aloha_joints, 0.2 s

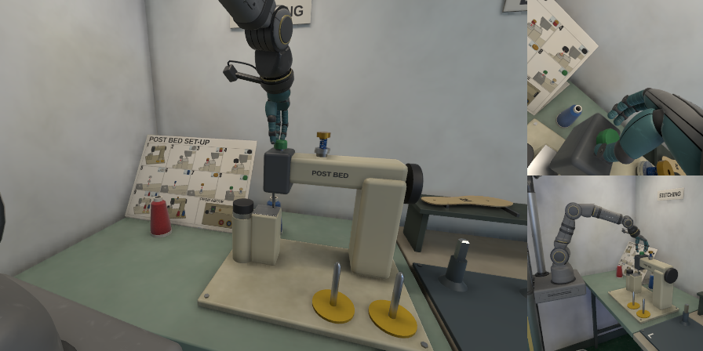R joints 14 14 3 95 10 35 -17, 558 -67 305, 0 0 -100, 100 -1 0, 38, tips 12 14 104, 20 65 105, 6 64 106. Torso joints 574. Base. Camera 33 -222 367, 91 32 -27, 34 -94 2
[0.252, 0.237, 0.060, 1.664, 0.172, 0.609, -0.293, 0.47, 0.012, 0.014, 0.104, 0.020, 0.065, 0.105, 0.006, 0.064, 0.106, 0.574, 0.000, 0.000, 0.000]

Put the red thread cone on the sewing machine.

[0.199, 0.264, 0.116, 1.650, 0.177, 0.600, -0.327, 0.60, 0.012, 0.006, 0.104, 0.020, 0.073, 0.105, 0.005, 0.072, 0.105, 0.574, 0.000, 0.000, 0.000]
